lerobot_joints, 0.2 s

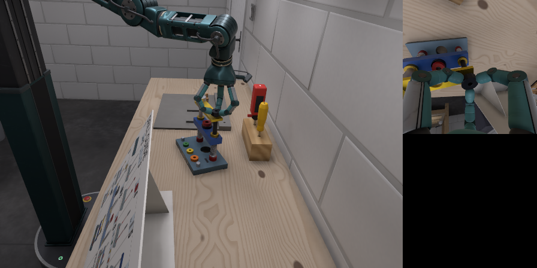R joints 29 63 27 22 -96 77, 589 -279 187, -8 -29 -95, -24 -92 30, 26, tips 0 -22 134, 18 11 135, -19 11 135. Torso joints 812. Base. Camera 500 -1008 547, 6 86 -51, 100 -4 4
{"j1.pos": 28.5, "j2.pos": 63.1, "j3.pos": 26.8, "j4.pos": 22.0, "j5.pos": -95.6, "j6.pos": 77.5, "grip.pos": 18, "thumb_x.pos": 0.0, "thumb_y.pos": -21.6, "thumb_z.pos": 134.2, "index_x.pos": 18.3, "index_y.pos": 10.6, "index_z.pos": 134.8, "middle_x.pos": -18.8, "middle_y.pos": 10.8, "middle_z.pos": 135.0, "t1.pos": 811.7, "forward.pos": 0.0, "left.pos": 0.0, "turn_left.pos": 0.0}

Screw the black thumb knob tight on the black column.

{"j1.pos": 28.5, "j2.pos": 61.6, "j3.pos": 30.5, "j4.pos": 21.9, "j5.pos": -85.8, "j6.pos": 105.4, "grip.pos": 7, "thumb_x.pos": 0.0, "thumb_y.pos": -17.1, "thumb_z.pos": 131.7, "index_x.pos": 9.6, "index_y.pos": 5.7, "index_z.pos": 129.1, "middle_x.pos": -10.8, "middle_y.pos": 6.8, "middle_z.pos": 130.0, "t1.pos": 811.7, "forward.pos": -0.2, "left.pos": 0.0, "turn_left.pos": 0.0}
